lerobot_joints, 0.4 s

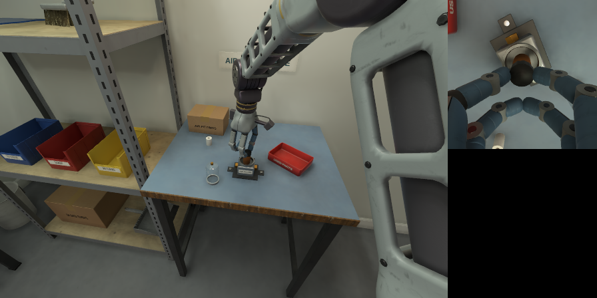R joints -23 32 94 0 53 -134, 852 227 97, 1 1 -100, -91 40 0, 21, tips 19 -19 146, 18 18 146, -18 6 142, -18 -6 142. Torso joints 320. Camera 325 204 505, 78 13 -61, 16 -99 0
{"j1.pos": -22.6, "j2.pos": 32.0, "j3.pos": 94.3, "j4.pos": 0.4, "j5.pos": 53.2, "j6.pos": -133.9, "grip.pos": 17, "thumb_x.pos": 19.2, "thumb_y.pos": -18.7, "thumb_z.pos": 146.1, "index_x.pos": 18.4, "index_y.pos": 18.3, "index_z.pos": 145.6, "middle_x.pos": -18.4, "middle_y.pos": 6.4, "middle_z.pos": 141.5, "ring_x.pos": -18.4, "ring_y.pos": -6.4, "ring_z.pos": 141.6, "t1.pos": 319.9}

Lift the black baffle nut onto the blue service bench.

{"j1.pos": -23.1, "j2.pos": 30.8, "j3.pos": 95.8, "j4.pos": 0.6, "j5.pos": 53.2, "j6.pos": -168.5, "grip.pos": 5, "thumb_x.pos": 18.8, "thumb_y.pos": -6.0, "thumb_z.pos": 141.3, "index_x.pos": 18.4, "index_y.pos": 2.7, "index_z.pos": 139.6, "middle_x.pos": -18.4, "middle_y.pos": 3.1, "middle_z.pos": 139.7, "ring_x.pos": -18.4, "ring_y.pos": -3.0, "ring_z.pos": 139.9, "t1.pos": 319.9}
